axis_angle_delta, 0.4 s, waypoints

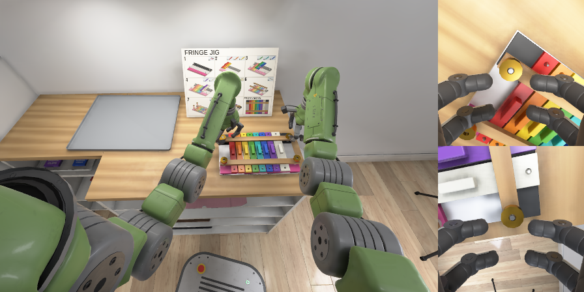R 669 -171 66, 0 0 -100, 99 12 0, 38, tips 20 -29 132, 18 24 130, -18 22 131, -18 -22 131. L 581 105 66, 0 0 -100, 75 -66 0, 35, tips 19 25 130, 18 -26 130, -18 -24 130, -18 25 131. Base. Camera 106 17 662, 57 14 -81, 24 -97 0

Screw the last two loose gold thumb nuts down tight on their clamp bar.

right position: -1.5 -0.3 0.8; rotation: 0.00 0.00 1.00 30.0; gripper: 3.5; thumb: -0.2 0.4 -0.1; index: 0.0 0.0 -0.1; middle: 0.0 0.3 0.0; ring: 0.0 -0.3 0.0
left position: -1.2 -0.1 0.8; rotation: 0.00 0.00 1.00 27.5; gripper: 3.5; thumb: 0.0 0.0 0.0; index: 0.0 0.1 0.0; middle: 0.0 0.0 0.0; ring: 0.0 0.0 0.0
base: 0.0 0.0 0.0
